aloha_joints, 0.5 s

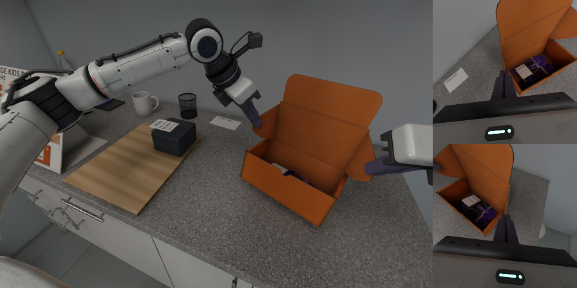R joints 121 45 -106 119 80 -68 63, 520 -140 177, 57 13 -81, 24 -97 1, 2. L joints 91 42 -73 94 84 -72 12, 600 124 176, 46 -37 -81, -64 -77 -2, 2. Torso joints 372. Base. Head 25 38. Camera 146 37 444, 72 33 -61, 42 -91 0
[1.585, 0.733, -1.280, 1.643, 1.458, -1.260, 0.216, 0.01, 2.105, 0.790, -1.844, 2.073, 1.392, -1.185, 1.103, 0.01, 0.372, 0.000, 0.000, 0.000, 0.437, 0.662]

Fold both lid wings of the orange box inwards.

[1.582, 0.614, -1.338, 1.675, 1.199, -1.238, 0.657, 0.00, 2.113, 0.463, -1.876, 1.956, 1.342, -1.421, 1.714, 0.00, 0.371, 0.000, 0.000, 0.000, 0.437, 0.663]
